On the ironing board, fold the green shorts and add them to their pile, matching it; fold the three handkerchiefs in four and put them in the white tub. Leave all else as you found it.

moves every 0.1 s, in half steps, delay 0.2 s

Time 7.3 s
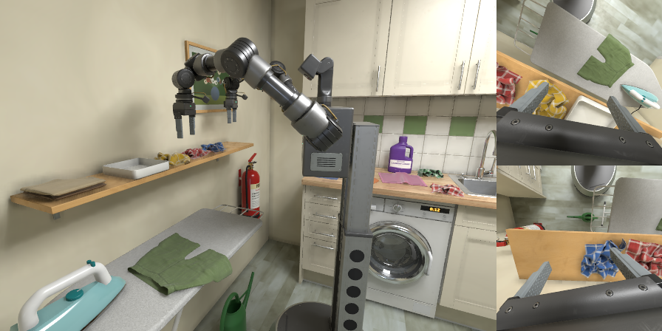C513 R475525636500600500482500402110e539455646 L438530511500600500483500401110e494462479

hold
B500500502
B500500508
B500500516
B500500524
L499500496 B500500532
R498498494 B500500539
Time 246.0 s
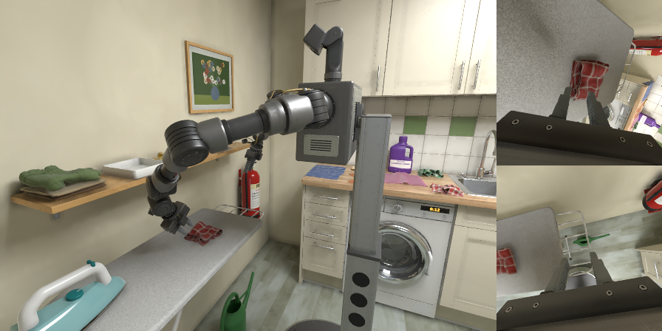C513 R498589596467594512542503591040e540494637 L438623492525576559542436565030e460525422

L500500503
hold
hold
hold
L510494517489498505503
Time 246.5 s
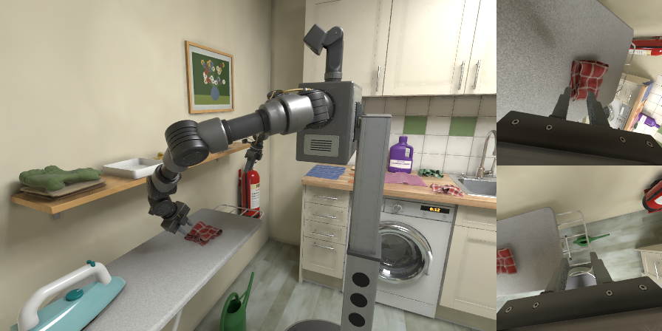C513 R498589596467594512542503591040e540494637 L438623493525576559542436564030e460525422

L521488537479498512504
L525488546476498515500
R501500502 L524492544473496514500
L523494543473496514500
L522496541473496514504
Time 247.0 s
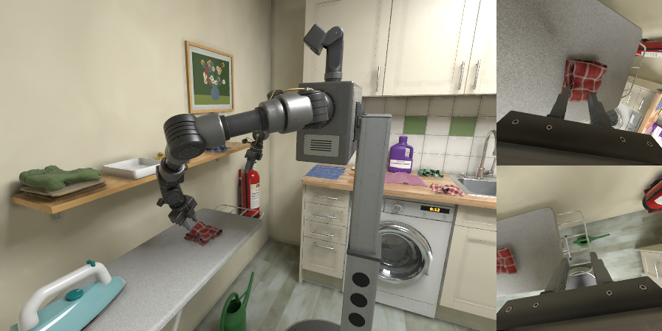C513 R498589596467594512542503591040e540494637 L443621501516587546545452575034e458520428

L521498537475496513500
L522500538476496515500
L523502540478496513500
L524506542479498512500
L524514542478498511500
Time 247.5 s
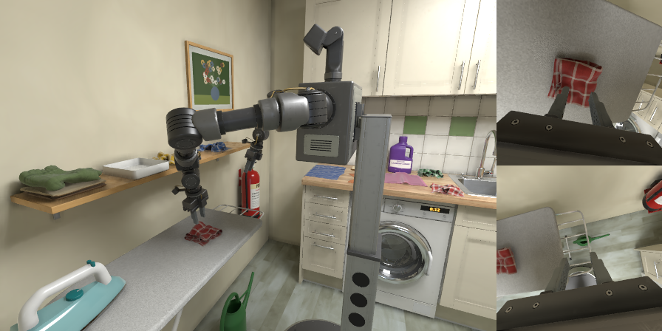C513 R498589596467594512542503591040e540494637 L449620512503597525547476585038e454516445

L523524540478498511503
L519530531479498512500
L515536521481498511500
L508548511487498506500e516528557
L502556503e514534530
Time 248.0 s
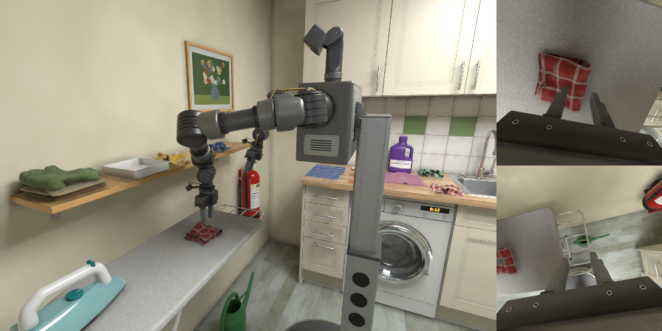C513 R498589596467594512542503591040e540494637 L454627521493600506546498589041e456520469

L502540499
hold
L500500500
hold
L500502500
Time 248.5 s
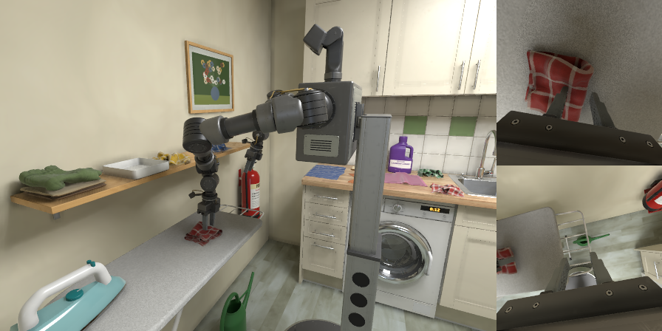C513 R498589596467594512542503591040e540494637 L454635521492600504546500589041e458525473

L500510500
L500520500
L500522500
L502522499
L502516499
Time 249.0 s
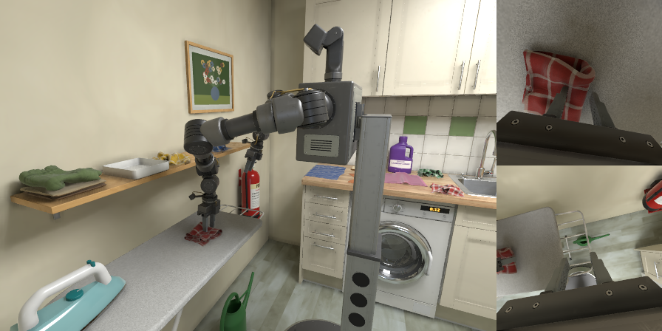C513 R498589596467594512542503591040e540494637 L454638522492600504546500589041e458528473

L500510500
hold
hold
hold
L500502500500500500495
hold
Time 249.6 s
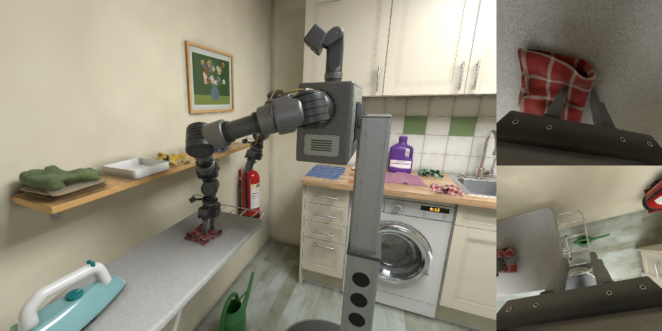C513 R498589596467594512542503591040e540494637 L454641521492600504546500589041e459529474

hold
hold
L500502500502500499494
hold
hold
L500502500
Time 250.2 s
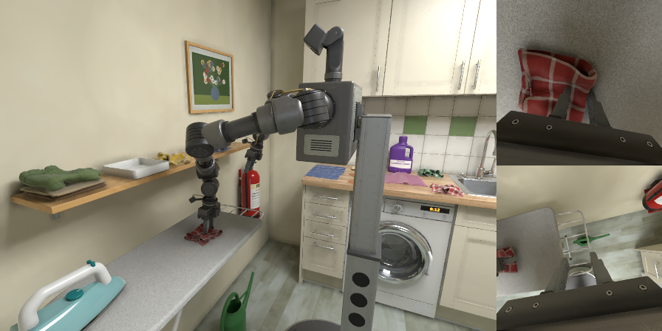C513 R498589596467594512542503591040e540494637 L454641521492600504546500589030e459529474

L499502498500500500497
hold
L499502496500500500495
hold
L497502495500500500496
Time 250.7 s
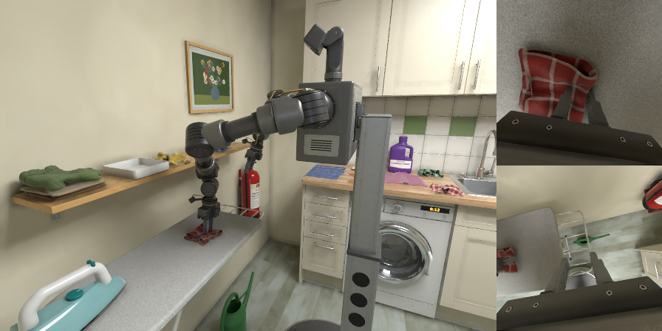C513 R498589596467594512542504591040e540494637 L454641521492600504546500589023e459529474

L498502494
L497502492500500500495
L497502492
L494502492500500500493
L493502490500500500493
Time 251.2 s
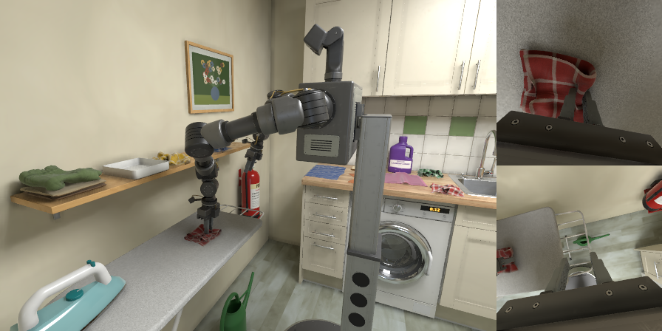C513 R498589596467594512542504591040e540494637 L454641520492600504546500589014e459529473

L495502489500500500495
L497502492500500500495
hold
hold
hold
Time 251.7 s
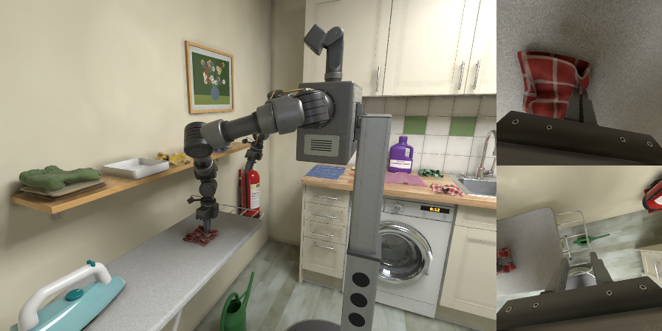C513 R498589596467594512542504591040e540494637 L453641519492600504546500589003e458529471

hold
L499482496498500504500
L500460493
L499444496497500507500
L501440494497498507500
L500434493500498507500e489448488
